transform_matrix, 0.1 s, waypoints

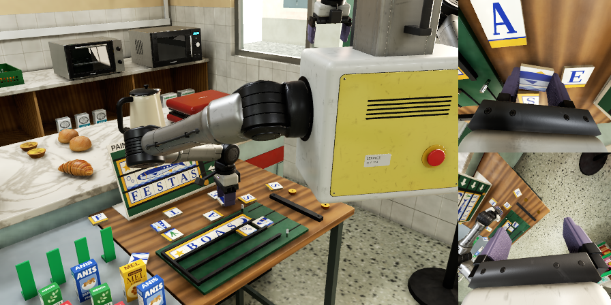R 507 -60 544, 20 0 -98, 0 -100 0, 94. L 460 274 29, 0 0 -100, 96 28 0, 49. Base. Camera -724 388 697, 92 -10 -39, -12 -99 -2
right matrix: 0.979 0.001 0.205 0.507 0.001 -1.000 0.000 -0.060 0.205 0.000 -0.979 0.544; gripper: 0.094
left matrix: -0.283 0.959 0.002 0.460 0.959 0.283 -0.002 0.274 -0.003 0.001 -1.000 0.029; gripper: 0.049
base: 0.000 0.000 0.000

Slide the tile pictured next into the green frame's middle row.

right matrix: 0.982 0.002 0.191 0.508 0.002 -1.000 0.000 -0.060 0.191 0.000 -0.982 0.544
left matrix: -0.104 0.995 -0.003 0.448 0.995 0.104 0.000 0.256 0.001 -0.003 -1.000 0.059; gripper: 0.040
base: 0.000 0.000 -0.001
